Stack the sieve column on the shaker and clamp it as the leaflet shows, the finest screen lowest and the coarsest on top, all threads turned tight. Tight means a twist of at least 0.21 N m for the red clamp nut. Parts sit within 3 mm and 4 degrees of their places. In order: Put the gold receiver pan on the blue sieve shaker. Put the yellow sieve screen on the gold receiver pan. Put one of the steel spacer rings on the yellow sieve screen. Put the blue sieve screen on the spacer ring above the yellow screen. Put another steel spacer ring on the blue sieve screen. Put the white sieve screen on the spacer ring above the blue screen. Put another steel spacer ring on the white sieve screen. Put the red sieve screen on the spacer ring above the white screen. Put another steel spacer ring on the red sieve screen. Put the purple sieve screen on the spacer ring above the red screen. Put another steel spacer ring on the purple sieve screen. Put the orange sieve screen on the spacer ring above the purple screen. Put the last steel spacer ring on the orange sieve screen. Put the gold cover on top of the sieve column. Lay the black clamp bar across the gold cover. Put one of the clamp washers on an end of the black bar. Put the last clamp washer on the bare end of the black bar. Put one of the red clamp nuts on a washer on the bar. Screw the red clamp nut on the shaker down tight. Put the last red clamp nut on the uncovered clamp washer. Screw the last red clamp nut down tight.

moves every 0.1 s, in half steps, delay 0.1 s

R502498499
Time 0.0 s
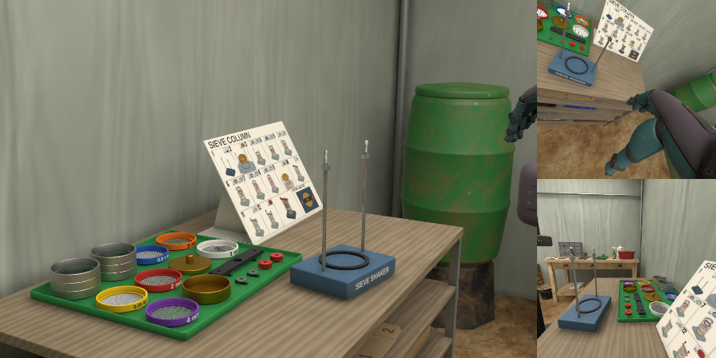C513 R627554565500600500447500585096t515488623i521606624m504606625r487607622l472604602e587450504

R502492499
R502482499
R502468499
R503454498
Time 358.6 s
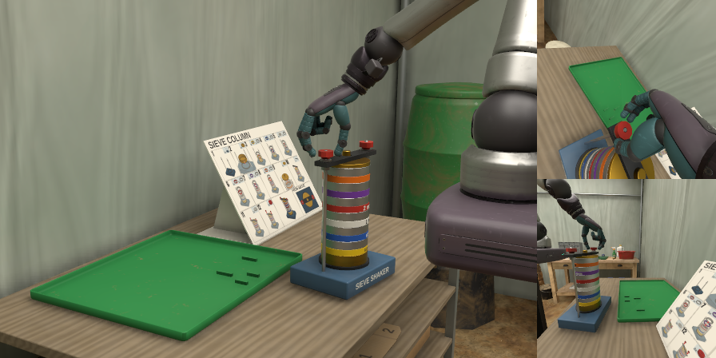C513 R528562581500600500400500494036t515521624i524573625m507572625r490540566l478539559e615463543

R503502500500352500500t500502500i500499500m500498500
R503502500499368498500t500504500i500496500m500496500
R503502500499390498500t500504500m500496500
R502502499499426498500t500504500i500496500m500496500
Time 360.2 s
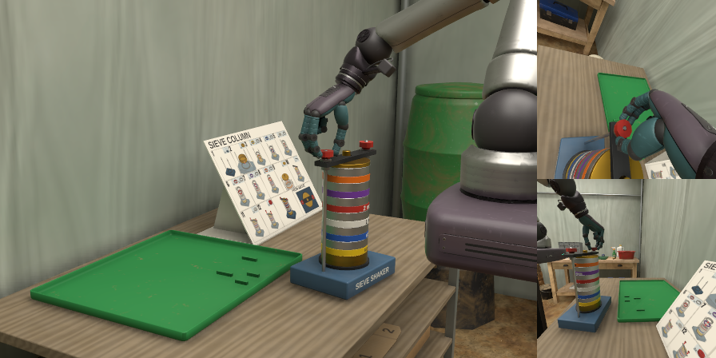C513 R528562581500600500404500472025t514526624i523565625m506565625r490540561l479539555e617468550

R500500497501620502500m500493497r500501498l500501498
R502500499500606500500t504517496i499493499m500491497r500501498
R502500499500590500500i499493498l500501499
R500498497501572502500
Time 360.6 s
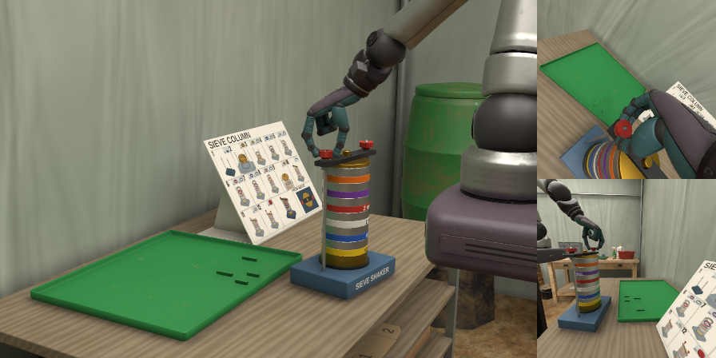C513 R528563581500600499409501541024t514526624i523565625m506565625r490540558l479540552e605455528

R500498497503556500500r500501499l500501499
R500498497501548502500
R500498497500544500500
R500498497500542500500r499502499
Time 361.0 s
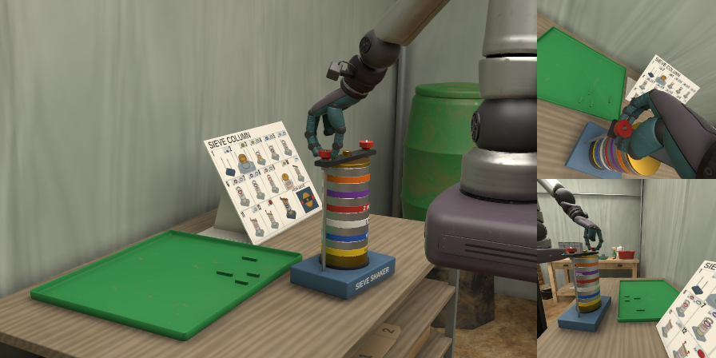C513 R528563581500600500431500573024t514526624i523565625m507565625r490541556l478542551e593452514

R500498497500540500500
R500498497500544500500
R500498497502552499500
R500498497502562499500
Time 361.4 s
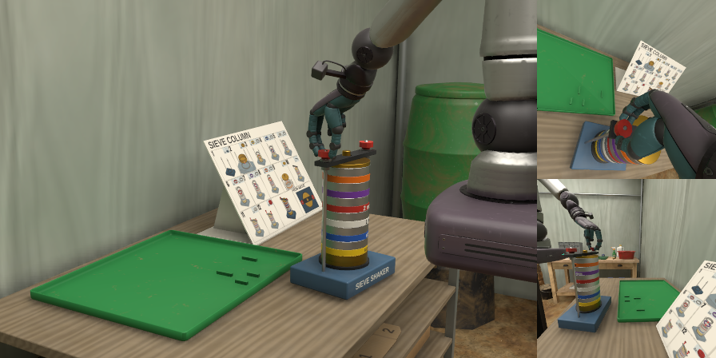C513 R528562581500600499447501585024t514527624i523565625m507566625r490543556l478542551e590451512

R500498500503568500500
R500498500503574500500
R500498500502594499500e450506520
R500498500502618499500
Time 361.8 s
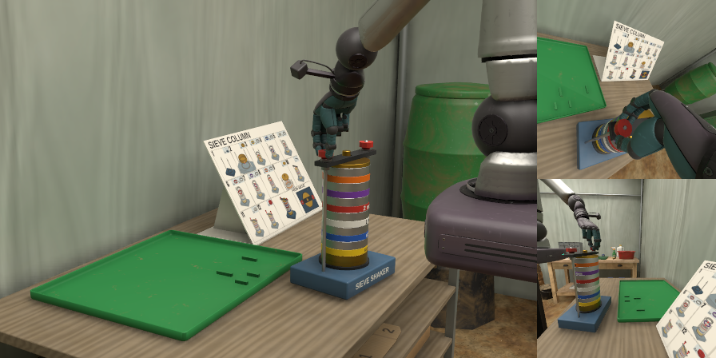C513 R528562581499600499479501598024t515527624i523566625m507566625r490543556l478542551e587452512

R500498500502638499500
R499498498500646497500
R499498498500650497500
R500498497499650498500
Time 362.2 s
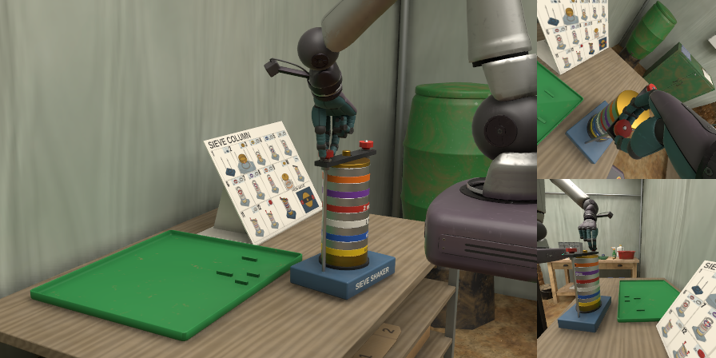C513 R528562581499600500555501584024t515527624i523565625m507565625r490543556l478542551e571455520

R500498497499650498500
R500498497499646498500
R500498497499626498500e440544557
R500498497499602498500
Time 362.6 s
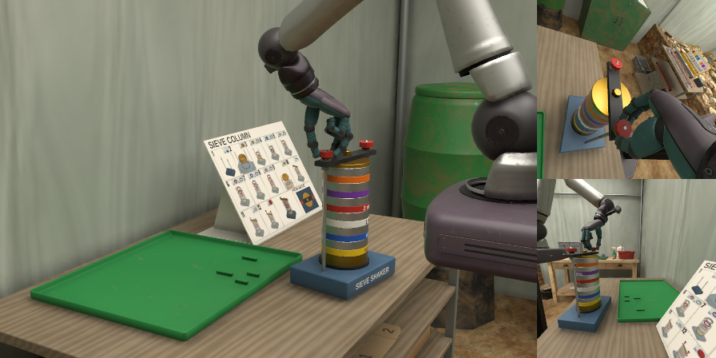C513 R528562581499600501598501518024t515527624i523565625m507565625r490543556l478542551e558462528

R500498497499564498500
R502498499497534500500t501514496i499493498m499492497
Rt501511497i500495498m499493497
hold
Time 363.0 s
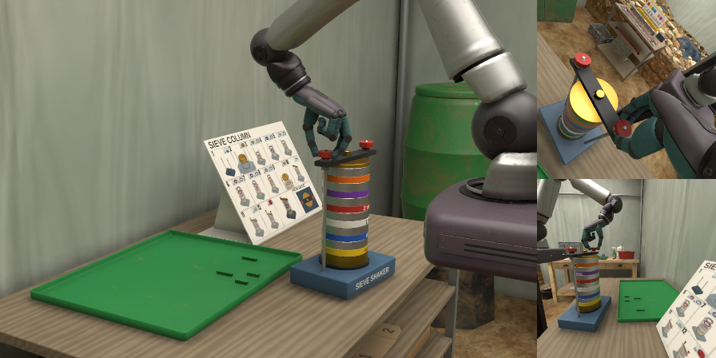C513 R528562581500600500598500482024t516527624i523566625m506565625r490543556l478542551e555465532

Ri499495499m500493498
hold
R502496499500496500500t500509498i499496499m500495498
R502498499500478500500t500503499i500498499m500498499
R502498499500454500500t500499500i500501500m500501500
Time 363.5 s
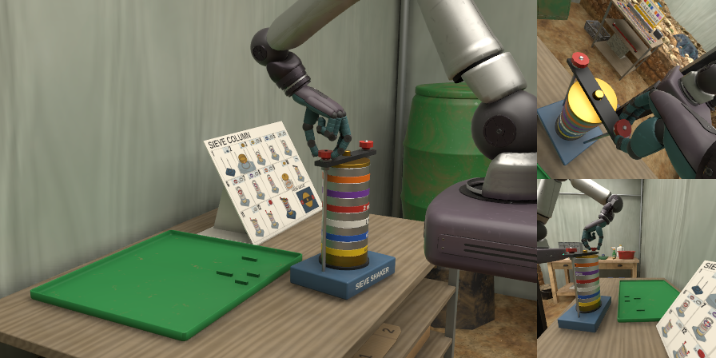C513 R528562581500600500598500482024t516526624i524566625m506566626r490543556l478542551e555465532

R502498499501420502500t500497500i500503500m500503500
R502498499501392502500t500496500i500504500m500505500
R502498499503372500500
R502498499502364499500t500498500m500503500r500498502l500499502
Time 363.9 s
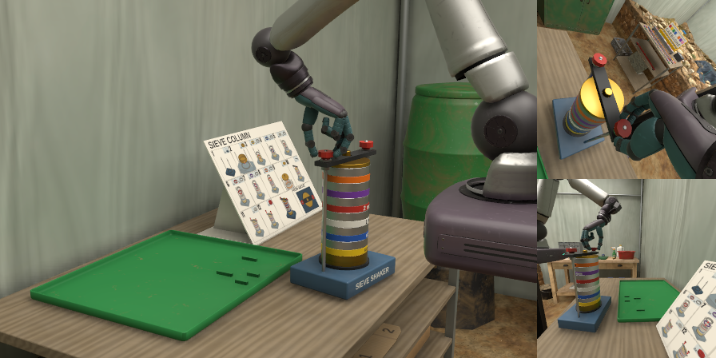C513 R528562581499600500597501526032t516523624i524570625m506570626r490543556l478542551e561460525

R502498499502360499500t499499500i500501500m500502500r500499504l501498503
R502498499502360499500i500501500r501497505l501498505
R502498499502360499500i500501500r500499506
R502498496500362500500
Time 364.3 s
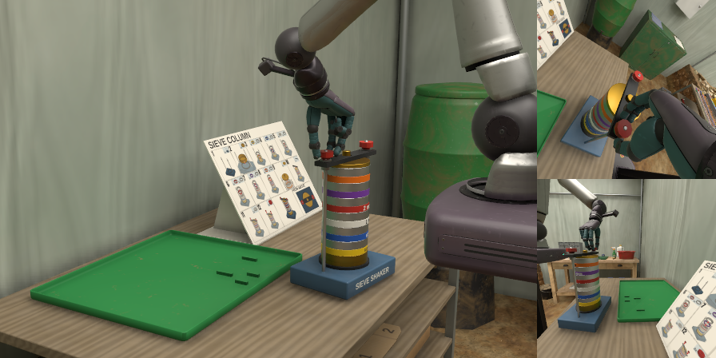C513 R528562581500600500560500580035t515521624i524571625m506572626r490541560l478540554e571455519

R502498496500370500500r500501503l500500502
R503500498501380502500r500500502
R503500498501396502500r500500502l500500502
R503498500501420502500
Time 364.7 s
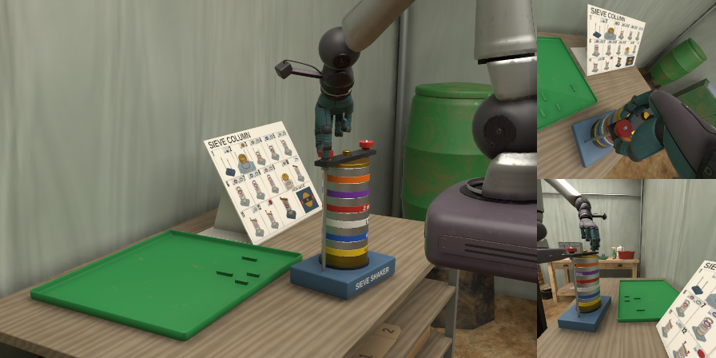C513 R528562581501600499491501600036t515521624i524572625m506572626r490541564l478539558e584452512

R503496500501440502500l501500501e529498498
R501496502501452502500
R502498503501456502500
R502498503501458502500
